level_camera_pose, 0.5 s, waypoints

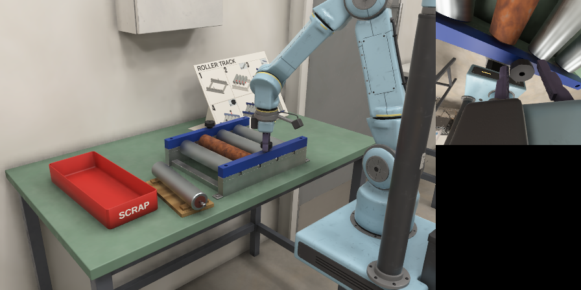R 137 477 1147, 0 100 1, 21 -1 98, 44. Base. Camera 589, 0 38 93, 100 1 0
R534619537500600501521499598044 B500500500

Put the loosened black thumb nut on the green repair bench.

R530619540500600501596499528044
